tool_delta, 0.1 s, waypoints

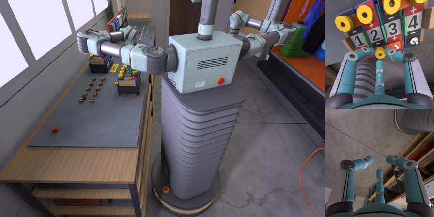R 472 498 1206, 0 100 0, -100 0 -2, 34, tips 0 -25 146, 22 12 147, -22 12 147. L -192 559 1082, 0 100 0, -20 0 98, 27, tips 0 21 146, 18 -11 147, -19 -11 147. Base. Camera 729, 1 64 77, 100 -1 0

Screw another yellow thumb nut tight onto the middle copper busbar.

R500500500501500500501t500500500i500501500m499500500 L500500500500500400499t500500500i501500500m500500499 B500500500
